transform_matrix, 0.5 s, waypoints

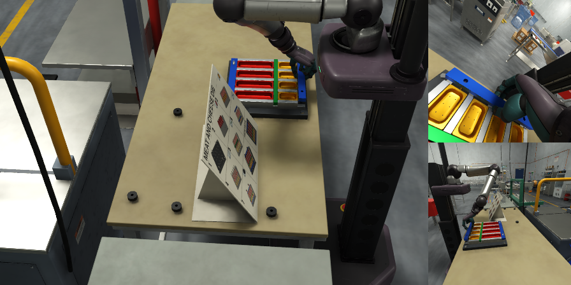R 173 -259 927, -1 -1 -100, -100 0 1, 19, tips 15 29 124, 24 64 125, 6 64 125, -10 43 55, -22 42 50. Base. Camera 324 1269 2058, 9 -71 -70, -100 -9 -3
matrix: 0.003 -1.000 -0.005 0.173 -1.000 -0.003 -0.010 -0.259 0.010 0.005 -1.000 0.927; gripper: 0.019; thumb: 0.015 0.029 0.124; index: 0.024 0.064 0.125; middle: 0.006 0.064 0.125; ring: -0.010 0.043 0.055; little: -0.022 0.042 0.050
base: 0.000 0.000 0.000

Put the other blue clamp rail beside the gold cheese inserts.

matrix: 0.002 -1.000 -0.004 0.174 -1.000 -0.002 -0.008 -0.258 0.008 0.004 -1.000 0.914; gripper: 0.005; thumb: 0.017 0.052 0.116; index: 0.023 0.053 0.121; middle: 0.006 0.052 0.120; ring: -0.010 0.044 0.055; little: -0.021 0.042 0.050
base: 0.000 -0.001 0.000
